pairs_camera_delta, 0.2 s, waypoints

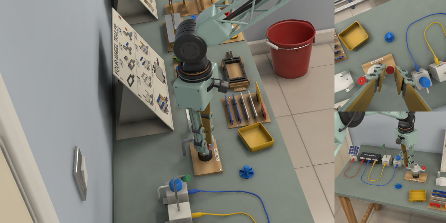R 106 84 1602, 14 77 62, -41 62 -67, 29. Camera 1196, -14 -77 -62

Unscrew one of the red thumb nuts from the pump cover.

position x=+0 y=+0 z=+0 rotation rx=+2.7 ry=+15.0 rz=+12.1
